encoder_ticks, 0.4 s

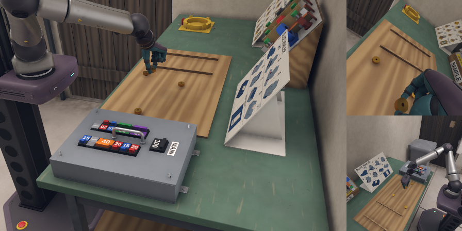R joints 48 50 76 107 -22 40 -53, 470 152 118, 0 0 -100, 17 98 0, 10, tips 15 29 124, 15 65 125, 7 44 64, -10 41 57, -21 41 52. Torso joints 671. Base. Camera 844 -919 672, -21 80 -56, 96 26 1
2594,2612,2910,3264,1801,2508,1449,10,15,29,124,15,65,125,7,44,64,-10,41,57,-21,41,52,671,0,0,2048

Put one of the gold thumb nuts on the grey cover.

2599,2607,2919,3260,1807,2519,1450,0,16,40,121,17,55,122,7,45,62,-10,44,55,-22,42,51,671,0,0,2048
